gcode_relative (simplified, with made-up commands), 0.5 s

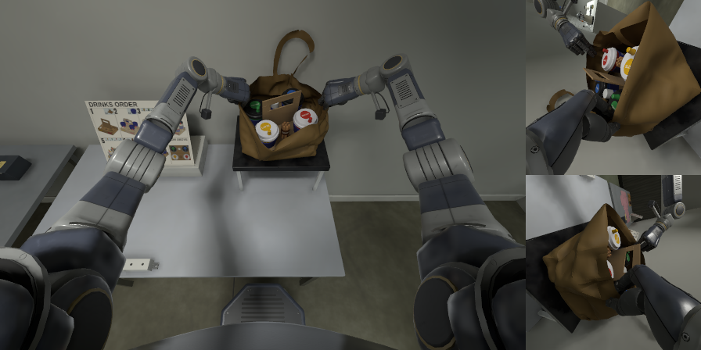R 736 -233 407, 58 8 -81, -15 99 0, 0, tips 15 40 125, 23 48 125, 6 49 126, -11 42 56, -22 42 51. L 761 81 398, 58 0 -81, 0 100 0, 0, tips 17 -44 123, 25 -50 126, 6 -45 124, -10 -43 56, -22 -42 51. Base. Head 0 56. Camera 112 -1 883, 55 0 -83, 0 -100 0

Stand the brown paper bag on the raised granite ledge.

T1 G91 G1 X0.1 Y0.5 Z-23.9
T2 G91 G1 X-0.1 Y0.7 Z-23.3
